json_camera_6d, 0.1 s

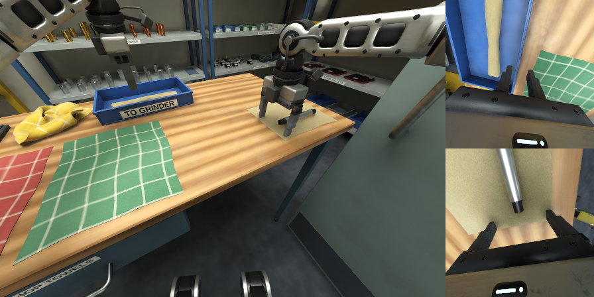R 158 -82 459, 0 73 68, 46 61 -65, 104. L -265 -193 433, -8 64 76, 47 70 -54, 31. Base. Head -3 43. Camera 1120, 0 -73 -68
{"right": {"position": [0.158, -0.082, 0.459], "rotation": [0.890, -0.310, 0.334, 0.456, 0.608, -0.650], "gripper": 0.104}, "left": {"position": [-0.265, -0.193, 0.433], "rotation": [0.879, -0.316, 0.356, 0.470, 0.696, -0.543], "gripper": 0.031}, "base": [0.000, 0.000, 0.000], "head": [-0.050, 0.751]}

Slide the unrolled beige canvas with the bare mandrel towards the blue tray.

{"right": {"position": [0.158, -0.079, 0.461], "rotation": [0.890, -0.311, 0.334, 0.457, 0.608, -0.649], "gripper": 0.104}, "left": {"position": [-0.265, -0.193, 0.432], "rotation": [0.879, -0.317, 0.356, 0.471, 0.696, -0.542], "gripper": 0.031}, "base": [0.000, 0.000, 0.000], "head": [-0.047, 0.751]}
